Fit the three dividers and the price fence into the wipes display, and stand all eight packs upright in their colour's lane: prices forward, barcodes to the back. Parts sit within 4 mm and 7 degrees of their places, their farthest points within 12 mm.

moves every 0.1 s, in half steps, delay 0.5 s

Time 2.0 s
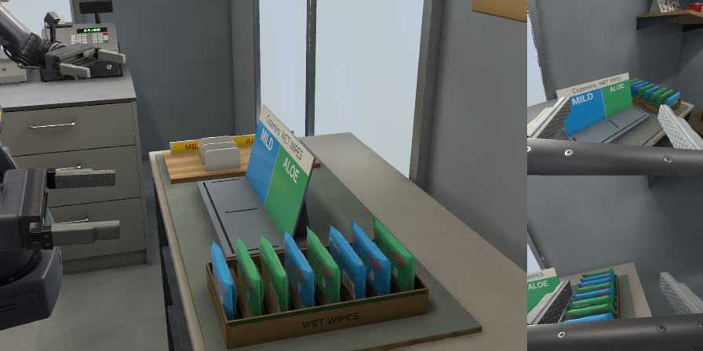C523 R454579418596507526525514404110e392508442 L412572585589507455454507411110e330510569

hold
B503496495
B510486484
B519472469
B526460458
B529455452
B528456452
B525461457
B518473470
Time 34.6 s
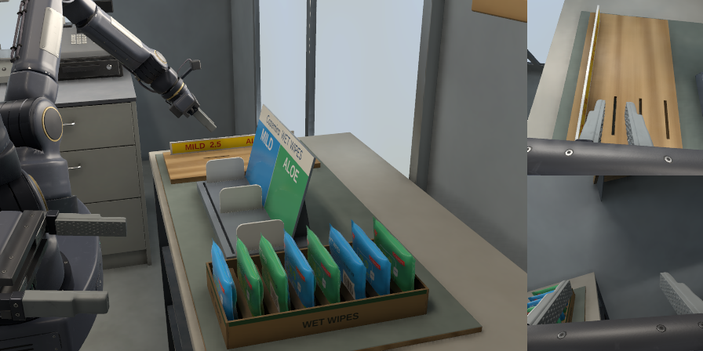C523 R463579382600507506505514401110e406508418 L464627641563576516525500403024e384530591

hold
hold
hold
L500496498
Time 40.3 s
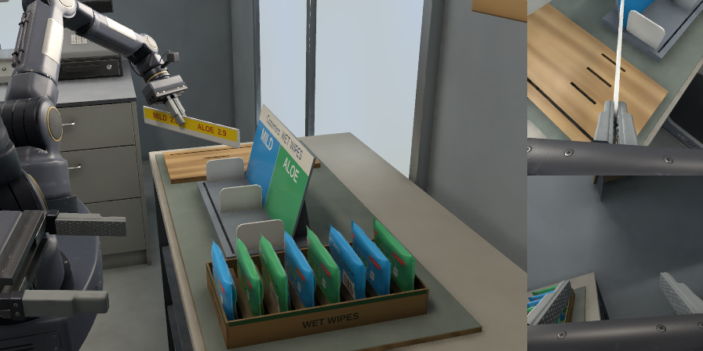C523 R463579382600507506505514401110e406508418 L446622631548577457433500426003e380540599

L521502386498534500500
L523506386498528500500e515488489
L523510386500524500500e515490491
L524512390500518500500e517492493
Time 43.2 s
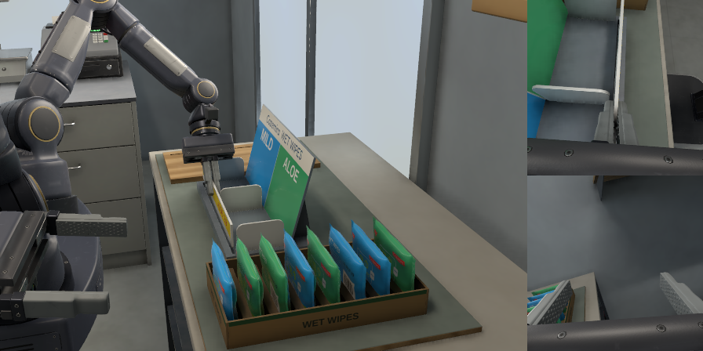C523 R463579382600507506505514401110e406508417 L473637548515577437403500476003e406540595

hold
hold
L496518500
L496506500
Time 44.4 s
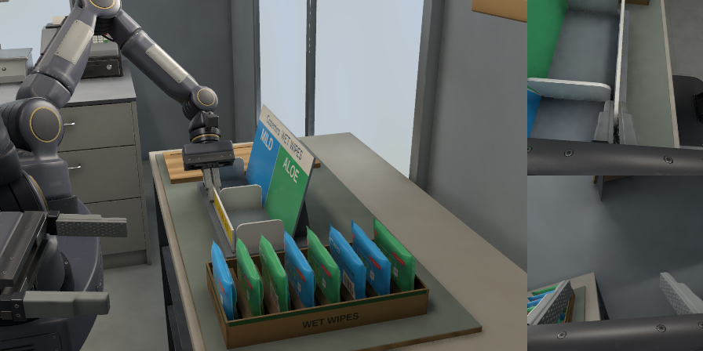C523 R463579382600507506505514401110e406508418 L473640548516576437403500475003e406542597

L500516500
L498514500
L498510500
hold
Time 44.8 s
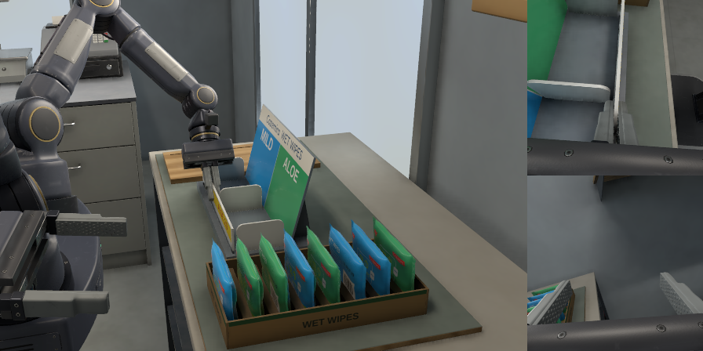C523 R463579382600507506505514401110e406508418 L472639548516576437403500475003e406542596

hold
hold
L500510500
L500514500
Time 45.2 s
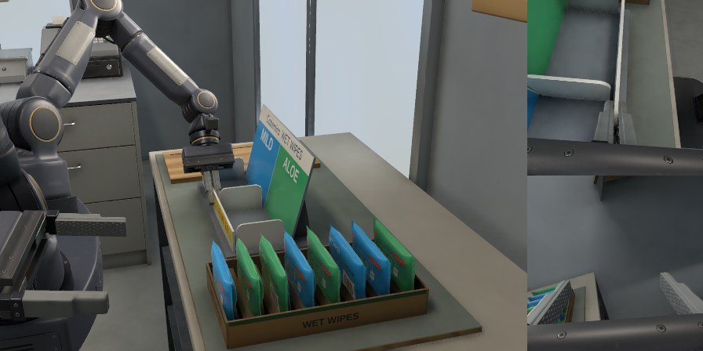C523 R463579382600507506505514401110e406508418 L472641548517575436403500475003e407544598

L500518500
L500516498
hold
L498510500
hold
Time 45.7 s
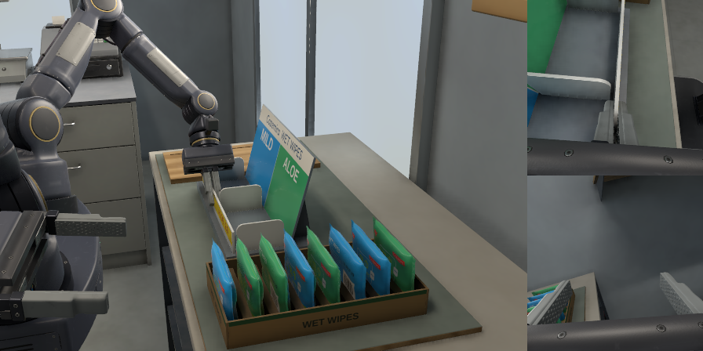C523 R463579382600507506505514401110e406508418 L472642548517575436403500475003e407545598

hold
R509508513500492504460 L498506500
R522520528503482508460 L500502500500500500513
R538536549503468512460 L500500500
R545546565501458516460 L498498500
R546550575499452518460 L496484506
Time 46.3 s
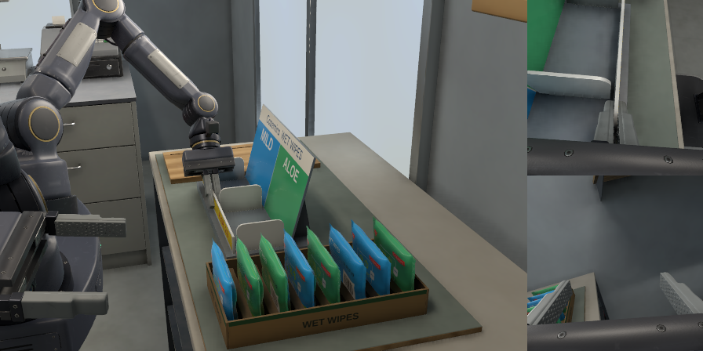C523 R463579382600507506505514401110e406508417 L472643548516576437403500475003e408545598

R542552579497450518460 L493464515
R534548580493450517464 L488440527
R529548584491450517500 L485422539500498500540e448456482
R523544585487450515500 L483424560492492497540
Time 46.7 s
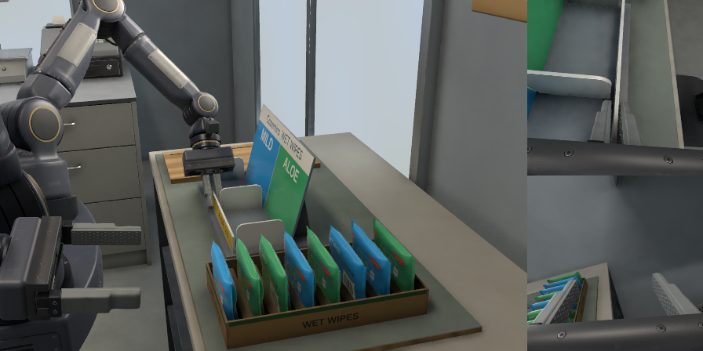C523 R468585389597513522520516403084e408508415 L473644548516576437403500475015e408545598

R516542581485452513500 L482438574481486493540
R512540581483450511500 L483450588475482492540
R508540580481450510500 L485460589473480490540
R506538578479450508500 L485464591471478488536
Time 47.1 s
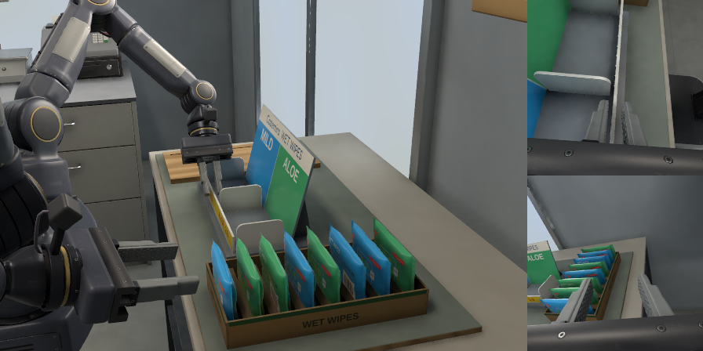C523 R477595406580526554551518416048e414511407 L471635552516576437403500475023e404540596

R502534574478452506500 L485464591471478486500
R499532568476454502500 L485464591473478486500e460534527
R497530564474454500500 L485464589473478486500e462538527
R497528562474454498500 L485464589475480484500
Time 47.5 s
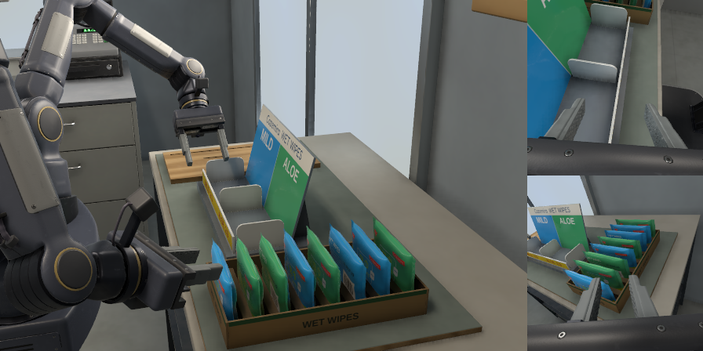C523 R481604423554539574576516437034e419513404 L468622568526567430406500465081e392536596

R497526560474454496500 L485464591475480482500
R496522554473456492500 L485464589477478482500
R496520552473456490500 L485466585477480484500
R498518550475458488500 L487472567483484485500
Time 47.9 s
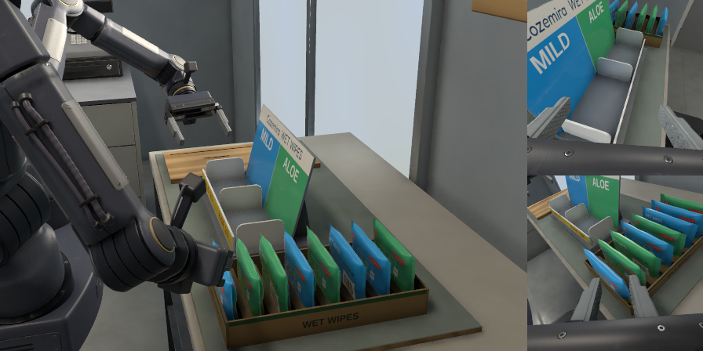C523 R482612438526554580593510464034e426514403 L465615587543549424413500450110e383541601

R500516548475460488500 L492478549487488489500
R501510536481468487500 L496486524494494494500
R500506524487478491500
R499502512494488494500
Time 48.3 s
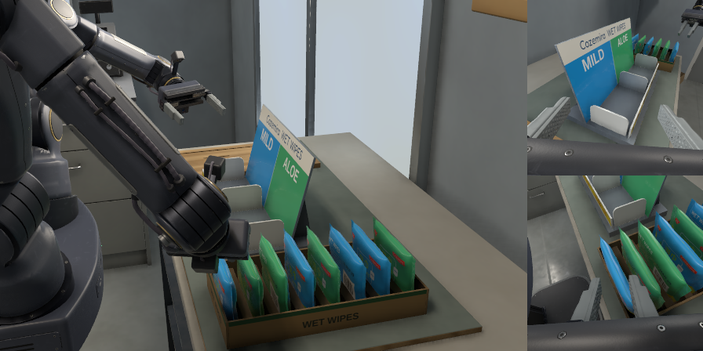C523 R482617451502568573600502495034e431515404 L462608606560529425422500438110e377549605

hold
R498500496500500500500
hold
R500502496
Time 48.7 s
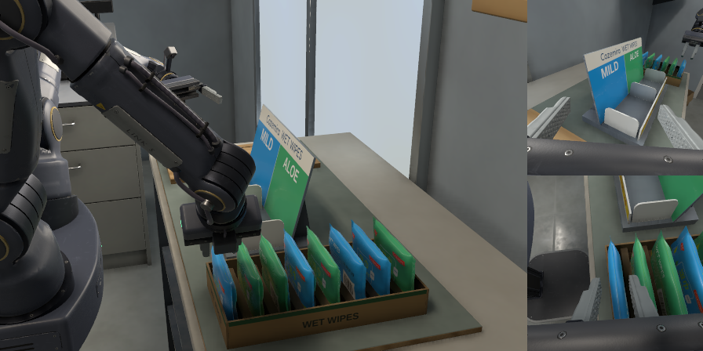C523 R482620460491579560597495522034e436516408 L461604615566519428426500432110e375555608

R498514496500500498500
R498530494502500496500
R498546496502500496500
R502556498
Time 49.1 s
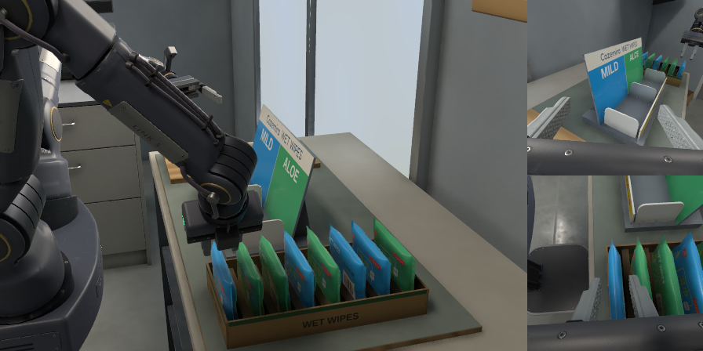C523 R482620461490581558597494525034e437516408 L461604615566519428426500433110e375555608

R502552498
R502540498
R500522498
hold
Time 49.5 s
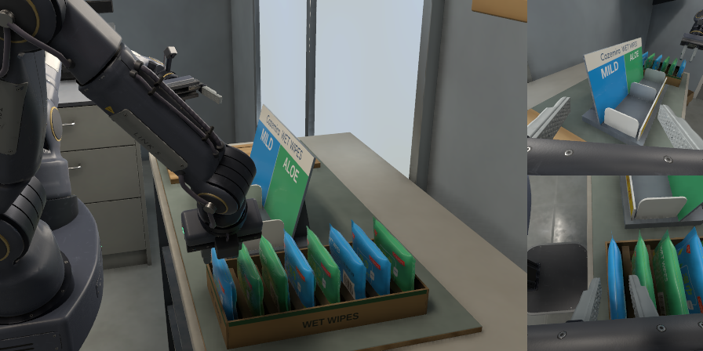C523 R482624460491581559597493525034e439517408 L461604615566519428426500433110e375555608

hold
R498500498500500500481
hold
hold
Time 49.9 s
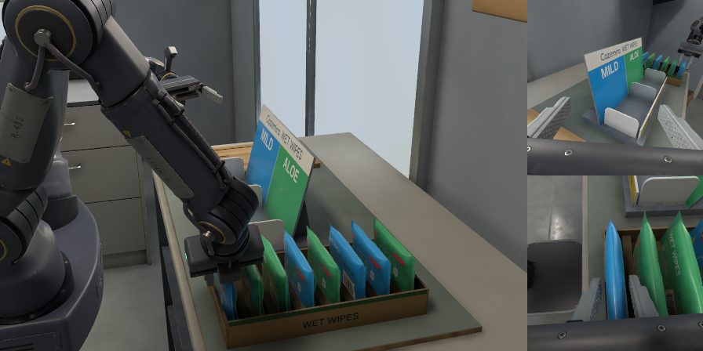C523 R482635461491581559597492525034e448521408 L461604615566519428426500433110e375555608

hold
hold
R500500498500500498496
hold
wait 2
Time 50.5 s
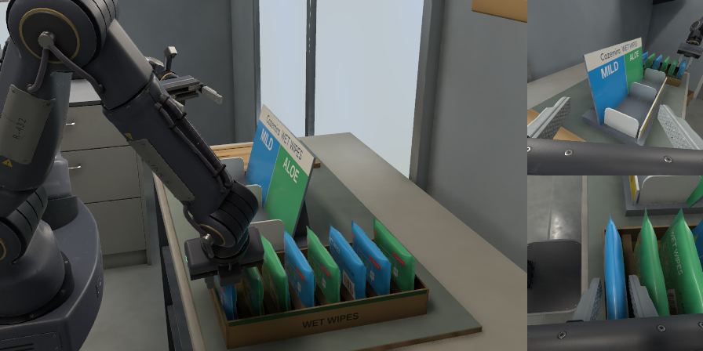C523 R482635461491581558597492525027e449522408 L461604615566519428426500433110e375555608

R498498498500500500493
R498498498500500500493
R498498498500500500504
hold
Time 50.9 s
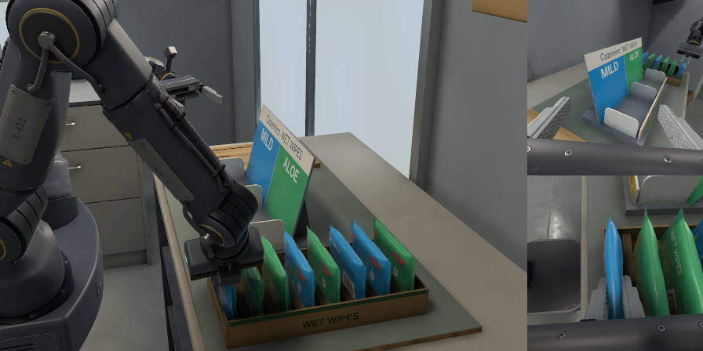C523 R482635461492581558596492525015e449522408 L461604615566519428426500433110e375555608

R500500498
hold
hold
hold
hold
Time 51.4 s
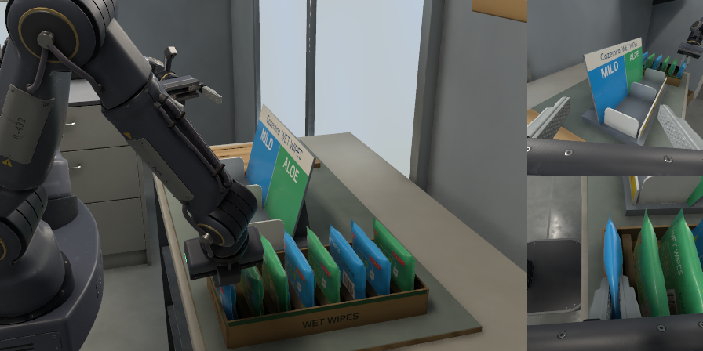C523 R482635461492581558596492525009e449522408 L461604615566519428426500433110e375555608

hold
hold
hold
hold
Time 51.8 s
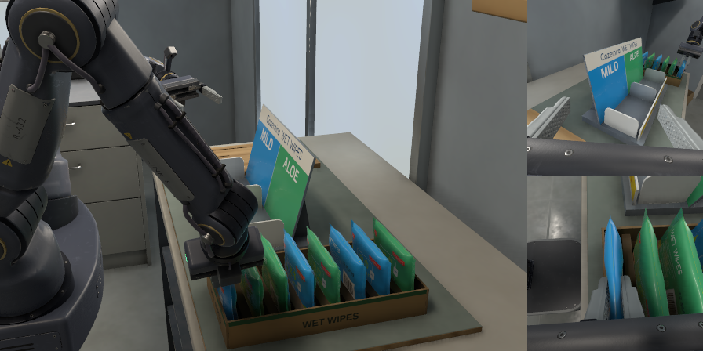C523 R482635461492581558596492525014e449522408 L461604615566519428426500433110e375555608

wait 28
R498498498500500500497
hold
hold
hold
hold
hold
hold
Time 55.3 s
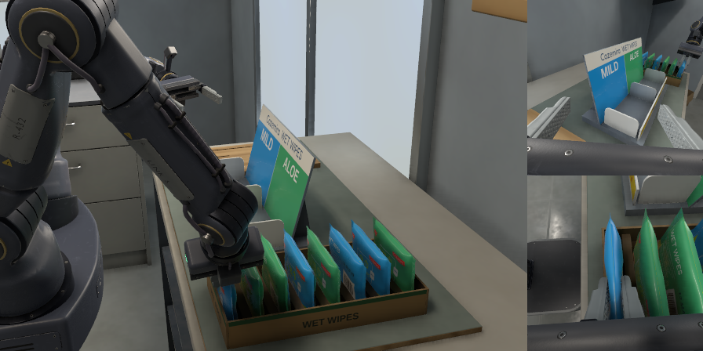C523 R482635461492581558597492525014e449522408 L461604615566519428426500433110e375555608

hold
hold
R498498496
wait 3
R498480498
R496458498
R494432498
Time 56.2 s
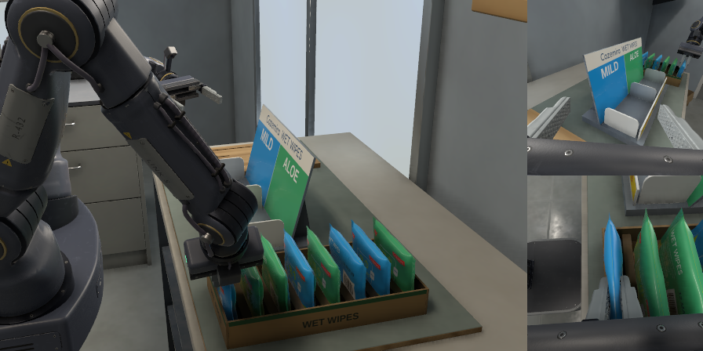C523 R482635460492581558596492525012e449521408 L461604615566519428426500433110e375555608

R494414498500500504500
R498400506499500508500
R503400518499500512500
R506426552499500510500
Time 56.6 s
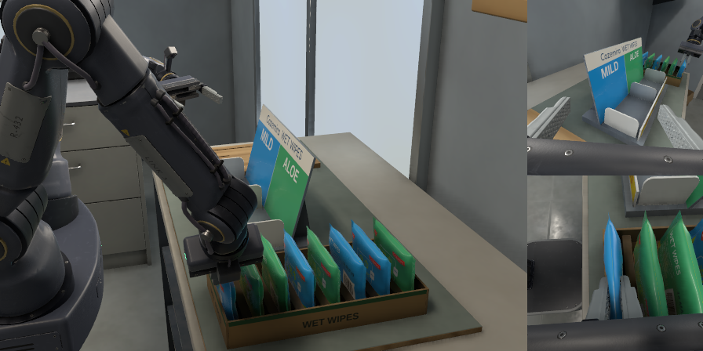C523 R482632460492581558596492525012e448521408 L461604615566519428426500433110e375555608

R509454586499498508500
R508478606
R510490608
R508494610
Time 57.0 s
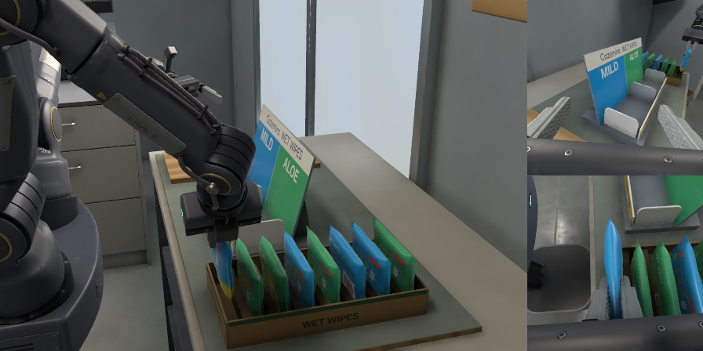C523 R482614461489581557597495525012e435515409 L461604615566519428426500433110e375555608

R508494608
R510494610
R510494608502502498500
R510494606
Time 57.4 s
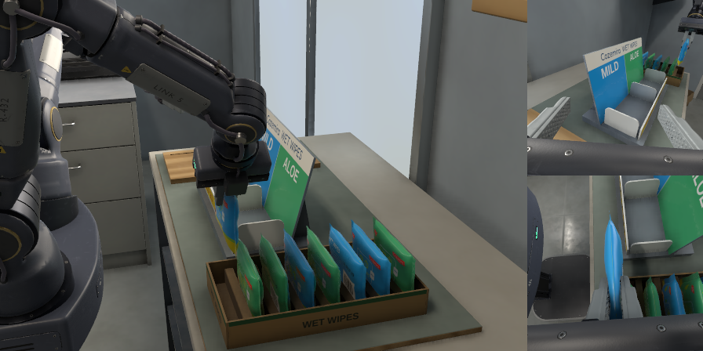C523 R484606479484581556597501526012e436514412 L461604615566519428426500433110e375555608

R508492606
R508492610
R506494610
R504494610
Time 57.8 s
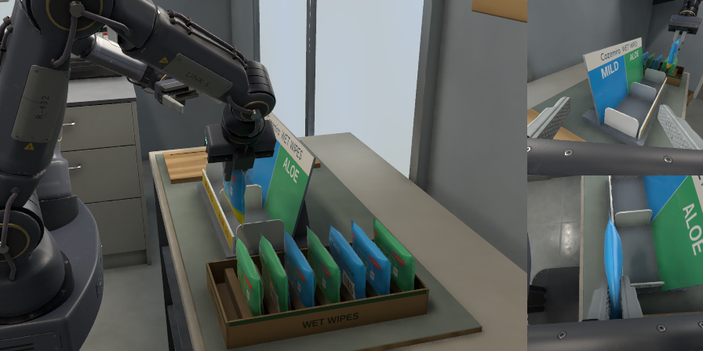C523 R486605503484581556597501526012e445516422 L461604615566519428426500432110e375555608

R500496610
R496496607
R490496607
R486496603
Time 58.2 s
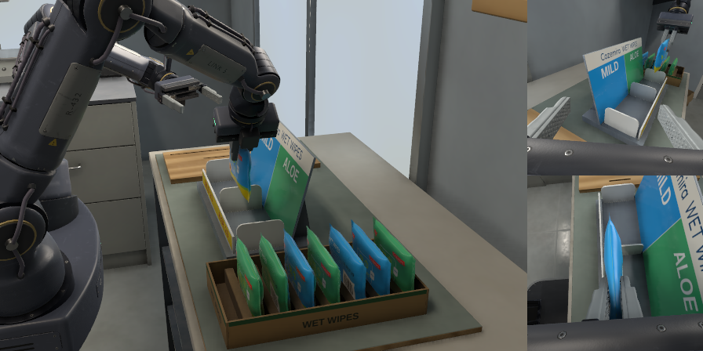C523 R488604526485581557597500525012e453519436 L461604615566519428426500432110e375555608

R482496600
R486498577
R490498553
R496496526
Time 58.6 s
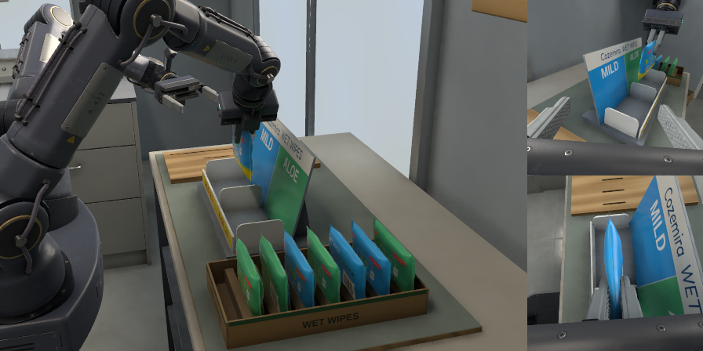C523 R488604549485581556597500525012e456524453 L461604615566519428426500432110e375555608

hold
hold
R498498496
hold
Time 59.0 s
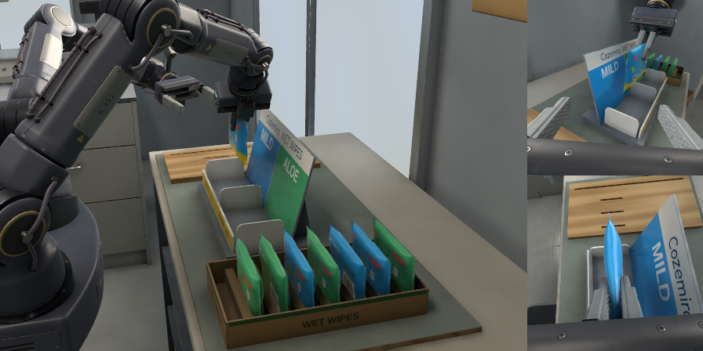C523 R485604568485581556597500525012e456530469 L461604615566519428426500433110e375554608

hold
hold
hold
hold
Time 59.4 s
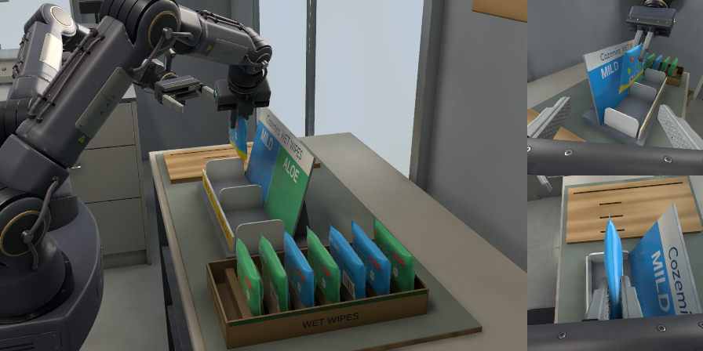C523 R485603570486581557597500525012e455532472 L461604615566519428426500433110e375554608

R500516498
R504536498502500496500
R506562500502500494500
R508574499503500492500
R508576499503500492500e525530510
R510564499503500490500e523528508
